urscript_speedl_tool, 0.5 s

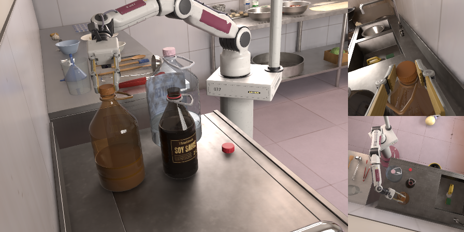R -227 348 956, 13 42 -90, -99 0 -15, 42. Camera 674, -4 44 90, 100 8 0

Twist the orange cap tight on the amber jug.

speedl(in_tool([0.000, -0.005, 0.000, -0.61, -0.01, 0.29]), a=5)
rq_move(204)
